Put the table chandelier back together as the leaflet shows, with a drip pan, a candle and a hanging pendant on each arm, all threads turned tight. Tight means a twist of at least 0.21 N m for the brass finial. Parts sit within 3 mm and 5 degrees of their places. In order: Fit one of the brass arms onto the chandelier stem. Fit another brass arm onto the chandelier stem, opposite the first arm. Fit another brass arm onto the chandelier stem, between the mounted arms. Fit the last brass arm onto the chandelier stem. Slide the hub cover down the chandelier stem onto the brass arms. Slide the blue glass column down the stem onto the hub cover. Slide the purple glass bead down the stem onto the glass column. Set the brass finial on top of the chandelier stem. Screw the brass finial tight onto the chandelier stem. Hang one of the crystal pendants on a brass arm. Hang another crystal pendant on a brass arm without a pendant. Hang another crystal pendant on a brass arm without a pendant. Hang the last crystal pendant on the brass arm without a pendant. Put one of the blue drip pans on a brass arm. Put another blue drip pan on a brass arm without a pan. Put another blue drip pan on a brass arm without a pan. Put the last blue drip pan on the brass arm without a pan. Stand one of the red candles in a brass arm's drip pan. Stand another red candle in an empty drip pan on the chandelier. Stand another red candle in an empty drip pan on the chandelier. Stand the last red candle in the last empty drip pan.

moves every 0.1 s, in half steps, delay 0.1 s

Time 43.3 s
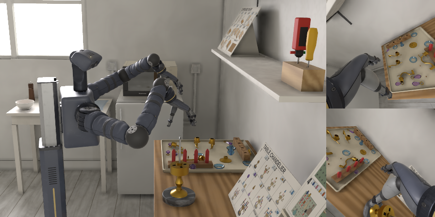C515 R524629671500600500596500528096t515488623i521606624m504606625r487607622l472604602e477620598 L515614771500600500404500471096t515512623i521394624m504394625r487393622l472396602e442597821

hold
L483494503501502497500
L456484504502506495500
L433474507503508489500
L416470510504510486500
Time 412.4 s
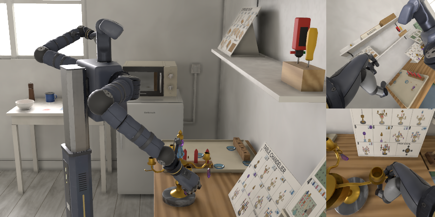C515 R529673593497584554594521472002t518533607i518557608m507544568r490540561l479539555e446578573 L418551803556577468433564538033t515486610i515420610m507456574r491460566l479461560e330561776

R502498499500508500500
R502498499500510500500
R502498499500508500500
R502500499500506500500
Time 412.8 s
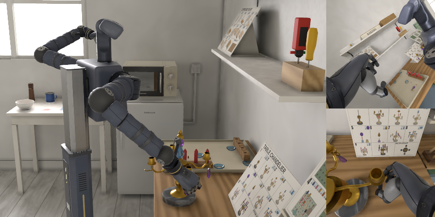C515 R530673592500584554592521467003t518533607i518557608m507544567r490541559l478541554e447576573 L418551803556577468433564538033t515486610i515420610m507456574r491460566l479461560e330561776

Ri501496498r500501500
Rt500501499i500498499
Rt500499500i500501500r500499500
Rt500498500i500502500r500499500
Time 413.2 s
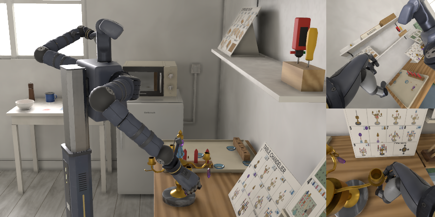C515 R530673592501584554591521465003t518533607i518557608m507544567r490541559l478541554e447575573 L418551803556577468433564538033t515486610i515420610m507456574r491460566l479461560e330561776

Rt500496501i500504500
Rt500494502i499508500m500500501r500500501l500500501
Rt500496500i499508500m500499504r500500502
Rm500499505r500499503l500500502
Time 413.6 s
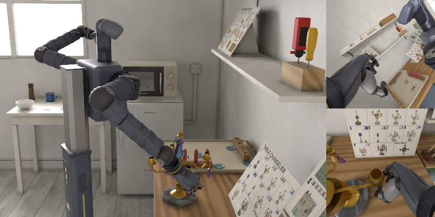C515 R530673592501584554591521465011t518528608i518563608m507544567r490540560l478540554e447575573 L418551803556577468433564538033t515486610i515420610m507456574r491460566l479461560e330561776

Rm499499505r500498503
Rm499500504r500499503l500500502
hold
Rr500500502l500500502
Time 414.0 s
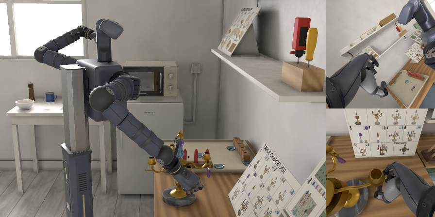C515 R530673592501584554591521465013t518527607i517567608m506543574r490539564l478540556e447575573 L418551803556577468433564538033t515486610i515420610m507456574r491460566l479461560e330561776

Rr500501502
hold
Rl501500501
hold
R496500489r500500501
R492500470l500499501
R500490454502500503500
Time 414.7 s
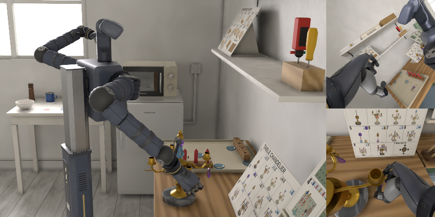C515 R530673591501584554591521465013t518527607i517567608m506543574r490540566l479540558e446576573 L418551803556577468433564538033t515486610i515420610m507456574r491460566l479461560e330561776

R512474448505498509500e506504499
R532456459515488510500e528512493
R552440483531478510500t500499499e547528490
R563430515534468511500
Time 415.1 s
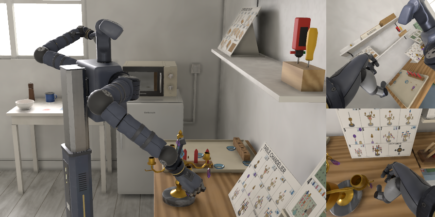C515 R532667582495581559591528470013t518527607i517567608m506543574r490540566l478539559e447579573 L418551803556577468433564538033t515486610i515420610m507456574r491460566l479461560e330561776

R567428547528458510500t499498500i499501500
R565436576519454510500
R560448595510456510500i500501499
R548460608500460509500
